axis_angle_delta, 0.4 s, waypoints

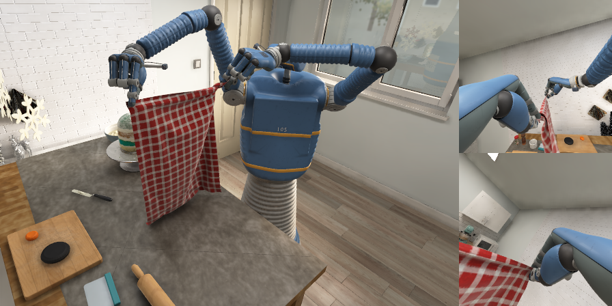R 773 -603 616, 72 13 -68, 67 12 73, 0, tips 27 62 199, 31 86 201, 11 72 101, -19 69 90. L 487 -314 616, 33 -66 -68, -76 23 -60, 0, tips 15 -66 197, 32 -80 199, 11 -72 102, -19 -69 90. Camera 1650 -242 960, -86 -3 -50, -6 100 5

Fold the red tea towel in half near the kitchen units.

right position: 7.2 6.9 -5.9; rotation: 0.07 0.16 -0.99 0.5; thumb: 0.2 3.0 -1.1; index: 0.4 -2.7 -1.1; middle: 0.0 0.0 0.0; ring: 0.0 0.0 0.0
left position: 6.9 7.2 -5.8; rotation: 0.65 0.40 0.65 6.2; thumb: 1.3 -2.4 -0.8; index: 0.4 2.4 -0.9; middle: 0.0 0.0 0.0; ring: 0.0 0.0 0.0
